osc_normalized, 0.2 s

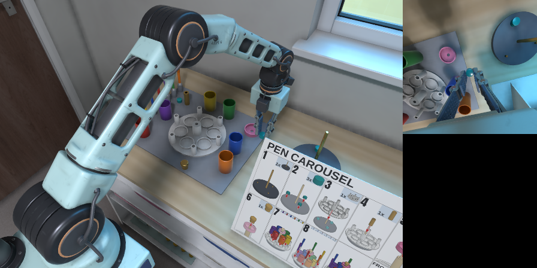R 629 -108 108, 0 0 -100, -2 -100 0, 20. Base. Camera -7 -331 822, 53 40 -74, 57 -82 -4

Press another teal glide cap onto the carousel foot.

[0.014, -0.291, -0.066, 0.000, 0.007, -0.089, 1.00, 0.000, 0.000, 0.000]
